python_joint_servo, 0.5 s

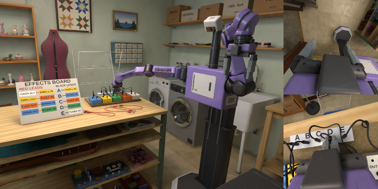R joints 97 39 -53 39 37 -39 48, 412 -880 947, -1 -66 -75, -100 1 0, 11. L joints 170 -20 -47 93 59 -115 -7, 384 393 1304, 0 0 -100, 0 -100 0, 94. Torso joints 776. Base. Camera 1129 864 1413, -49 -83 -26, -86 50 3
right.servo_j([1.698, 0.685, -0.933, 0.683, 0.653, -0.675, 0.832])
right.gripper.move(0.011)
left.servo_j([2.962, -0.348, -0.814, 1.631, 1.034, -2.006, -0.117])
left.gripper.move(0.094)
torso.move(0.776)
base.move(0.000, 0.000, 0.000)

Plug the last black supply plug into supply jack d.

right.servo_j([1.694, 0.688, -0.936, 0.674, 0.651, -0.684, 0.840])
right.gripper.move(0.021)
left.servo_j([2.962, -0.349, -0.814, 1.632, 1.034, -2.004, -0.117])
